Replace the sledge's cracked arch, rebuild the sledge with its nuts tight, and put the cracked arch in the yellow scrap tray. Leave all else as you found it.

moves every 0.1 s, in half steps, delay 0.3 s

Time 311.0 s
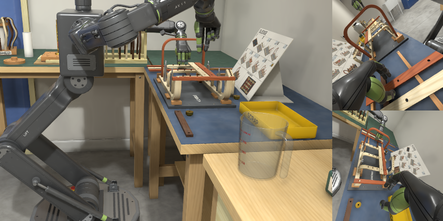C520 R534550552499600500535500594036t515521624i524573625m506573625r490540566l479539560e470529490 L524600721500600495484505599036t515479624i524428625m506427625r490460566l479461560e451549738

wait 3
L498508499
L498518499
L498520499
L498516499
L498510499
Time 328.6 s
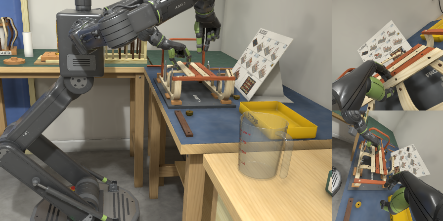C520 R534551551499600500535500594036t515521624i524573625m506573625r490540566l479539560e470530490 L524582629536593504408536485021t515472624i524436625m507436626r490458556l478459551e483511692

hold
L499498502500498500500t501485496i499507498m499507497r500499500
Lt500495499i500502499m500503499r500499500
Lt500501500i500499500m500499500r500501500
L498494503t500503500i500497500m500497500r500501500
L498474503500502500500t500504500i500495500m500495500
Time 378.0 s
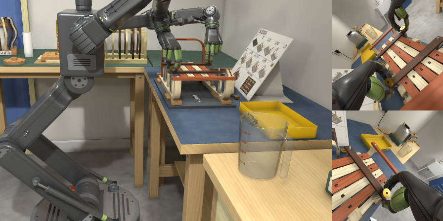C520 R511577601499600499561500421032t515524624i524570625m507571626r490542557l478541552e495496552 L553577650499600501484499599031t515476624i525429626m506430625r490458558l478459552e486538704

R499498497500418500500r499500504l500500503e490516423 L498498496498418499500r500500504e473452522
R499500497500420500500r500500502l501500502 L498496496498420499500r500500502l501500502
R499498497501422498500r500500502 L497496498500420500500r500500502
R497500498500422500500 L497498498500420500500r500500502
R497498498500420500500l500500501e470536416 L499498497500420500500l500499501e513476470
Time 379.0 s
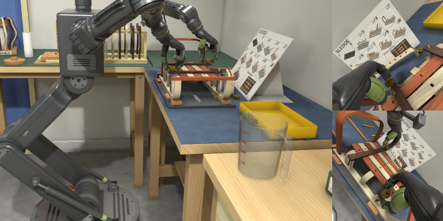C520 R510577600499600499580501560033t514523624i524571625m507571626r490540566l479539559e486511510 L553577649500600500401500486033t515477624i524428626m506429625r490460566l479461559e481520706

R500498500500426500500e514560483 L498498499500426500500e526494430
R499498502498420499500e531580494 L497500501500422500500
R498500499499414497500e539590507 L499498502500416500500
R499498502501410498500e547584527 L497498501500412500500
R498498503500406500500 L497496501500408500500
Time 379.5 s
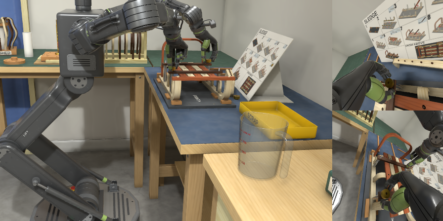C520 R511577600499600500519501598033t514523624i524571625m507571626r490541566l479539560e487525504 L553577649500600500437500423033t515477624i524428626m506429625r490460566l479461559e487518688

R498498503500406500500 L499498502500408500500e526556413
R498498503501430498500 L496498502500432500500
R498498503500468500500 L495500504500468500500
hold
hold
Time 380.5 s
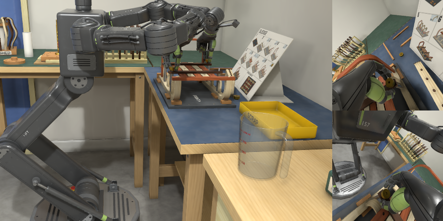C520 R511577600499600500441499581026t515526624i524568626m507567626r490541566l479539560e499538515 L553577649500600500513500401027t515475624i524433625m506433625r490460566l479461559e493527666

R497500501500542500500t501510496i499496498m499495497r500500498l500500498 L497500501500542500500t501491496i499501498m500502497r500500497l500500498
R497500501498576499500t502514495i498492497m499491496r500500497 L496500502500576500500t501486495i499505497m500506496l501500497
R496498502498590499500t503515495r500500497l501500497e458478452 L495498504500590500500t500488496i499507498r500500497
R496498502501588498500t503514496r500500497 L496498502500588500500t500488497i499507499m499507498r500500497l501499497
R497498501501584498500r500500497l501501498 L498498503500584500500r500500497e475484575
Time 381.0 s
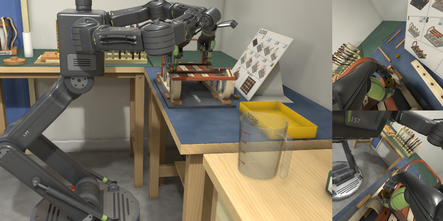C520 R511577600499600500468500595020t514529624i524564626m506564626r490541564l478539558e495537509 L553577649500600501483501402021t516471624i524435625m506435625r490460564l479461557e492524675

R497498501500584500500m500493498r500500497l501501498e479470485 L498498503497584501500i499507498r500500497l500500498
R497498501500582500500 L496498502499582502500r500499497l500500498
R496498502500584500500t502514496r500500497l500500498 L497498501500580500500
R496498502500586500500e516458530 L499498502498582499500t499487496r500499497l500499498
R498498503500588500500r500501497l500500498 L499498502497586501500
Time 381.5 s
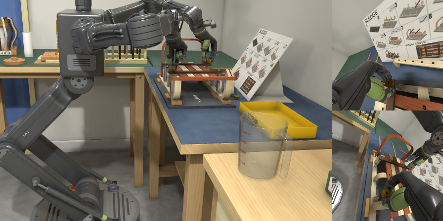C520 R511577600499600500545500589020t515529624i524564626m506564626r490540560l479540555e487530503 L553577649500600501417500445020t516471624i524436625m505436625r490460560l479460554e486521697

R498498503499588502500 L496498502499588502500e471514553
R499498502499586502500e539452578 L498498503500586500500m501506498r500499499l500499499
R497498501500586500500r499501499l500501499 L499498502498584499500
R496498502498586499500 L499498502498584499500
R498498503497584501500e530466594 L499498502500582500500
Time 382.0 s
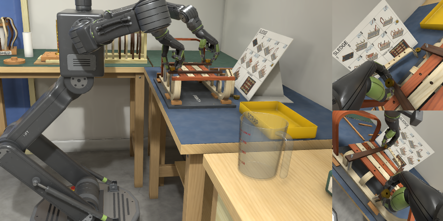C520 R511577600499600501596501528020t514529624i524564626m506564626r491541557l479540552e495519516 L553577649499600501402499522020t515471624i524436625m506436625r490458557l478459551e478526712

R498498503499582502500e517462589 L499500502500582500500e514532490
R496498502499584502500e502450586 L497498501500584500500
R496498502499590502500e482430590 L497498501500590500500
R496498502500592500500e473430586 L497498501500592500500
R497498501500584500500e476450571 L497498501500586500500
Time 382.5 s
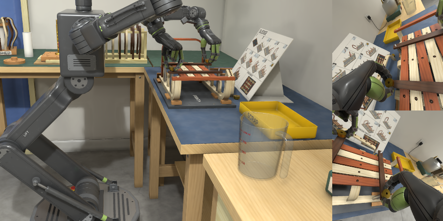C520 R510577600499600500587500452020t514529624i524564626m506564626r490542556l478541551e500508540 L553577649499600500446499584020t515471624i524436625m507436625r490458556l478458551e480535712

R499498502502572501500 L497498501501572498500
R499498502502566501500 L499500502501566498500
R497498501500556500500 L497500501500556500500
R497498501500530500500 L496498499502532501500
hold
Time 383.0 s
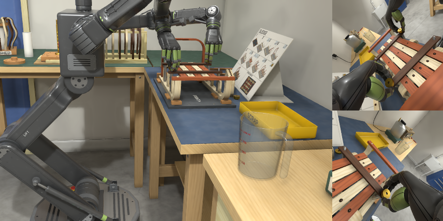C520 R511577600499600500531500405020t514529624i524564626m506564626r490542556l478541551e497498557 L553577650499600500518500598020t515470624i524435625m507435625r490458556l478458551e491539692

L496498502
R496498502500500500500 L496498502501500498500
hold
hold
Rt502509497i499494498m500495498r500501500 Lt500492498i499504499m500505498
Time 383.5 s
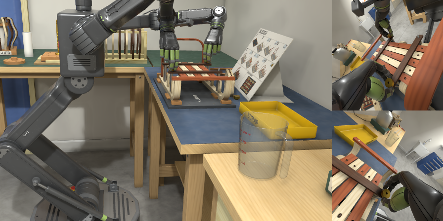C520 R510577600500600500518500402020t514529624i524564626m506564626r490542556l478541551e497498558 L553577649499600500532500595020t515471624i524436625m507435625r490458556l478458551e493538684

R499498502500494500500t500502500i500499500m500499500r500501500 L496498502500494500500t500498500i500501500m500501500
R497498501500470500500t500498500i500501500m500502500r500499500 L496498502500470500500t500502500i500498500m500498500
R497498501500446500500t500497500i500504500m500504500r500499500e492490480 L496498502500446500500t500503500i500496500m500496500e473506586
R497498501500436500500t500494500i500506500m500507500r500499501l500500501 L494498501500436500500t500504500i500496500m500496500
R497496501501430498500t500495500i500505500r500500503 L496498499498428499500i500497500
R498498499501418498500m500503499r500499504l500498505 L498498499498416499500i500499500e457478577
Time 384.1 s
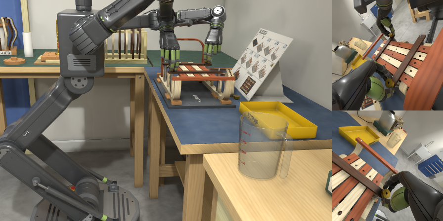C520 R511578600499600500533500406023t515528624i524566626m506565626r490542556l478541551e496497556 L553577650499600501517499599024t514472624i524434625m507433626r490458556l478458551e490539695

R498498496500408500500i500500499r500499507l500499503 L498496499500408500500i500499500m500499500r500500503l500501503
R498498496500410500500 L497496498500410500500t501501500r500501504
R498498496500418500500i500499500m501500500r500500504l501500502e488516419 L496498495498416499500r500501503e473452522
R497498498502422501500r500500502 L498498496498420499500r500500502l500500502
R498498499500422500500l500500502 L497496498500420500500t500501500r500500502
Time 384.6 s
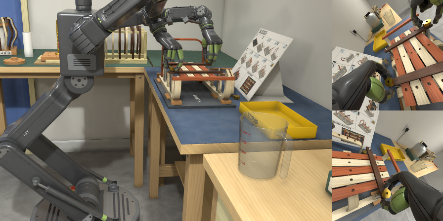C520 R510577601499600500589500454034t514523624i524571625m506571625r490540563l478540555e494498540 L553577650499600501445498584031t514476624i524430625m507430626r490458558l478459553e479533713

R499500497500422500500r500500501l500500502e481540412 L497496498500420500500l501502503
R499498497500420500500e470534414 L499498497500420500500r500500502l501502503e512476472
R498498496500420500500e467534421 L499498497500420500500i500499500r500500502l501501503e524498465
R498498499501418498500l500499501 L498498499500416500500r500500502
R500498500503420499500 L498496499498418499500r500500502l500500502
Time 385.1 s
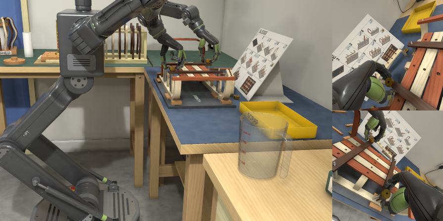C520 R510577600499600499597501526033t514522624i524570625m507571625r490540566l478540558e489506518 L553577650500600501403499524032t515477624i524430625m507430626r490459562l478461556e478520710

R500498500502422501500 L498498499500420500500
R500498500500424500500l501500500 L500498500500422500500r500501501e529488430
R500498500499424497500e511556484 L500498500500424500500r500501501
R499498502499420497500e529580496 L497498501500422500500
R497500501500416500500e539586510 L497500501502416501500
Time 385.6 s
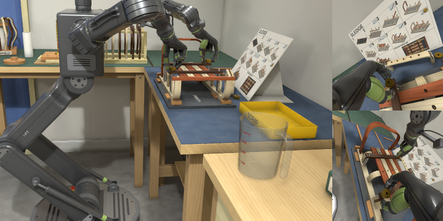C520 R511577600499600500553501585033t514522624i524570625m507571625r490540566l478539559e484517504 L553577649500600500413500451033t515477624i524429625m507430626r490459565l479461560e485518695

R499500502500412500500e547584527 L500498500500412500500
R499500502500408500500 L498496499500410500500
R498498503500406500500 L497498501500410500500e523554417
R497496505501428498500 L496498502500432500500
R498498503501468498500 L495500507500468500500
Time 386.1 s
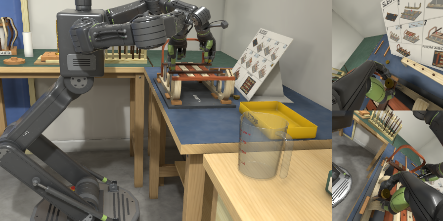C520 R511577600499600500478500598033t514522624i524570625m507571625r490540566l479539559e494537509 L554577649500600500474500404033t515477624i524429625m507430626r490460566l478461560e491521674

R497498501500492500500
hold
Rt501501500i500499500m500499500 L497498501i500501500m500502499
R499500502498502499500t501512500i500488500m500488500 Lt500489500i500512500m500513499
R497500501i500488500 L497498505500502500500m500512500
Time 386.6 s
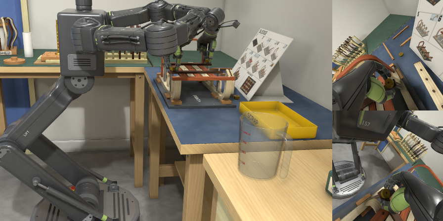C520 R511577600499600501440499580033t514522624i524570625m507571625r490540566l479539559e499539515 L553577649500600500514500401033t515477624i524429625m507429626r490460566l478461560e493527666

R494498501500502500500t500511500i500494500m500489500 Lt500489500m500504500
R497498501500504500500t500502499i499498499m499499499 L496498502500504500500t501497499i499500499m499499499
R498500499500528500500t501509497i498496498m499497497r500500498l500500498 L497500501500528500500t501490497i498501499m499501498r500500498l501499498
R498500499498564499500t502514495i498493497m499494496r500500497 L496500502500564500500t501486495i498505498m499505497r500500497
R497498501498586499500r500500497l501500497 L495498504500586500500t500488496i499507498l501500497
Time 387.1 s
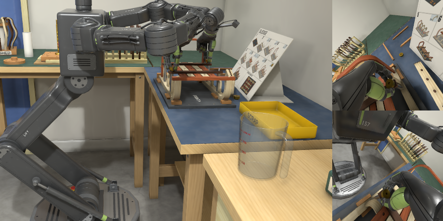C520 R511577600499600500442499581020t515528626i525563626m507564627r490540566l479539559e499539514 L553577649500600500513500401021t515473625i525437626m507437626r490460566l478461560e493527667

R496496502500592500500m500492497r500500497e457474453 L495498504500592500500t500486496i499510497m500507498r500500497l500500497
R497496501500590500500t502511496r500500497l501501498 L498498503500588500500r500500497
R497496501501588498500r500500497l500500498 L499498502500586500500r500500497l500500498e472486576
R498496503501586498500r500500497l500500498 L499498502498584499500i499509498r500500497l501499498
R499496502500582500500e500468510 L496498502497582501500
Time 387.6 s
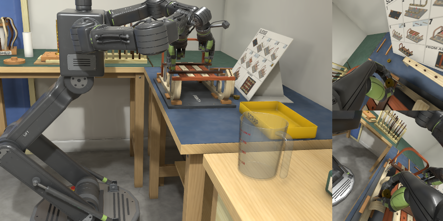C520 R511577600499600500495500600019t515530624i524563625m506565625r490540563l479539556e491536505 L553577649500600501456500410019t516471624i524435625m506438624r490460562l479461556e490523683

R499496502500584500500t501512497i499494498r500501497l500501498e511454527 L496498502499582502500t499486496r499499498l500499498
R496496502500584500500 L499498502500584500500
R496496502500584500500 L499498502500584500500e472518556
R499496502500586500500r499501499l500501499 L499498502499584502500r500499499l500499498e474514545
R499498502500586500500 L496498502497584501500
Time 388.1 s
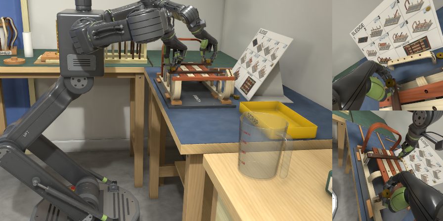C520 R510578600499600500573501568019t515530624i524563625m506565625r490540558l479540553e490525507 L553577649500600501403500476019t515471624i524436626m506438625r490459558l479459553e482523706

R497498501500586500500e536456593 L498498503497584501500
R497496501499586502500r500501499l500501499 L499500502500584500500r500499499
R497496501499582502500 L499500502500582500500e512540496
R496498502500582500500e509456586 L499500502499582502500
R496498502500586500500e488432591 L499500502499586502500
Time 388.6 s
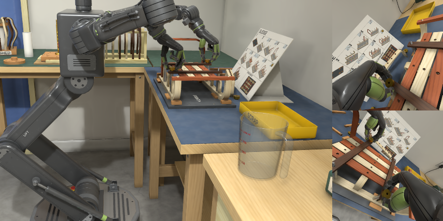C520 R510578600499600501600501495019t515529624i524562625m506565625r490541557l478541551e500514529 L553577649500600501415499553019t515471624i524436626m506438625r490458557l478458551e478531715

R498498503499594502500e475426590 L499500502499592502500
R499498502500588500500e472440580 L499500502500588500500
R499496502500574500500 L497498501500576500500
R499496502500566500500e500496536 L497498501502568501500
R499498502500562500500 L499500502502562501500
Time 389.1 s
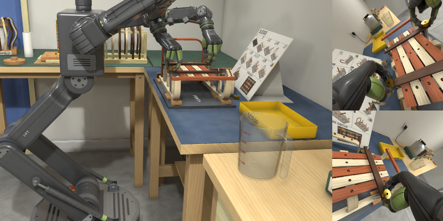C520 R510578600499600500564500423019t514529624i524562625m506565625r490542556l478542551e497498552 L553577649499600500480500598019t515470624i524436626m506438625r490458556l478458551e486539703

R497496501500542500500 L496498502501542498500
L494498501501518498500
R497496501500502500500
hold
hold
